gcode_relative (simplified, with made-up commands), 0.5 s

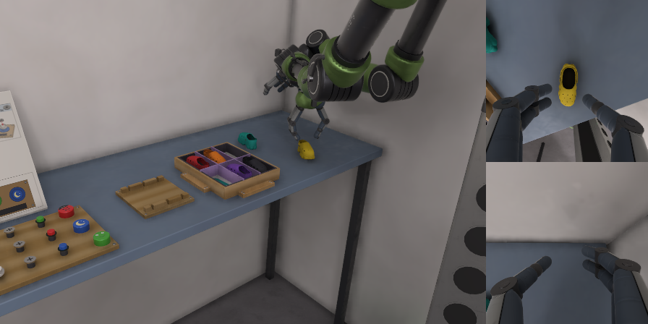R 619 -465 131, 61 -27 -74, -28 -95 12, 45, tips 0 -32 145, 12 30 147, -12 31 147. L 403 -273 71, 1 0 -100, -77 -63 -1, 46, tips 0 32 145, 12 -31 147, -12 -31 147. Base. Camera -73 990 594, 44 -79 -42, -87 -50 4

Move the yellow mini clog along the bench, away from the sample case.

T1 G91 G1 X0.0 Y0.0 Z0.0 A0.0 B0.0 C0.0 S45.2
T2 G91 G1 X-0.5 Y-0.3 Z-2.6 A0.3 B0.2 C0.1 S45.7
